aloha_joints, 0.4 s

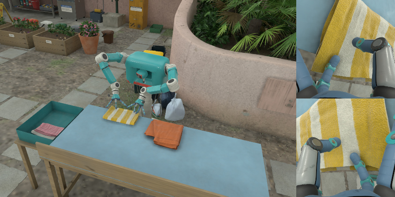R joints 109 38 -129 111 12 -34 -55, 524 -85 845, 61 38 -70, -60 -35 -72, 26, tips 0 -20 123, 92 0 112, 0 20 123, -97 0 108. L joints 88 43 -101 118 28 -69 -73, 505 109 847, 71 -11 -70, 69 -10 72, 34, tips 0 23 123, 96 0 108, 0 -24 123, -96 0 108. Torso joints 388. Base. Camera 2036 845 2095, -78 -31 -54, -40 91 5
[1.527, 0.755, -1.760, 2.058, 0.497, -1.203, -1.268, 0.27, 0.000, 0.023, 0.123, 0.096, 0.000, 0.108, 0.000, -0.024, 0.123, -0.096, 0.000, 0.108, 1.895, 0.667, -2.252, 1.946, 0.201, -0.594, -0.964, 0.21, 0.000, -0.020, 0.123, 0.092, 0.000, 0.112, 0.000, 0.020, 0.123, -0.097, 0.000, 0.108, 0.388, 0.000, 0.000, 0.000]

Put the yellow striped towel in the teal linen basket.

[1.544, 0.765, -1.751, 2.066, 0.519, -1.204, -1.277, 0.26, 0.000, 0.023, 0.123, 0.096, 0.000, 0.108, 0.000, -0.024, 0.123, -0.096, 0.000, 0.108, 1.919, 0.672, -2.257, 1.952, 0.219, -0.581, -0.967, 0.21, 0.000, -0.020, 0.123, 0.096, 0.000, 0.108, 0.000, 0.020, 0.124, -0.097, 0.000, 0.108, 0.388, 0.000, 0.000, 0.000]
